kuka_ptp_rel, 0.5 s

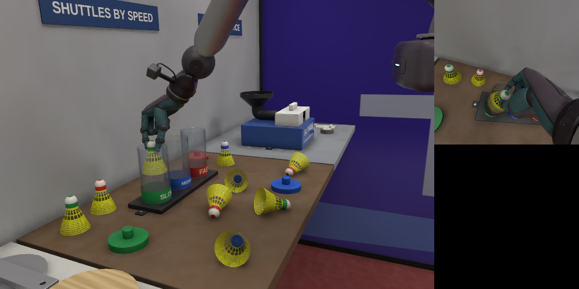R joints -14 63 -13 85 -7 -6 45, 690 65 957, 9 21 -97, 93 -36 1, 12, tips 15 28 125, 15 66 126, 6 44 68, -10 41 61, -21 40 55. Torso joints 870. Base. Camera 229 798 1172, 35 -90 -25, -93 -36 -4

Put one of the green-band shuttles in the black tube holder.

PTP_REL {A1 0.00, A2 0.14, A3 -0.01, A4 -0.06, A5 0.05, A6 -0.08, A7 -0.02}
GRIP(17.9)
SET_thumb({thumb_x 0.8, thumb_y -4.2, thumb_z 0.1})
SET_index({index_x 0.3, index_y 4.1, index_z -0.3})
SET_middle({middle_x 0.1, middle_y 0.1, middle_z 2.9})
SET_ring({ring_x 0.1, ring_y -0.2, ring_z 1.9})
SET_little({little_x -0.4, little_y 0.0, little_z 2.4})
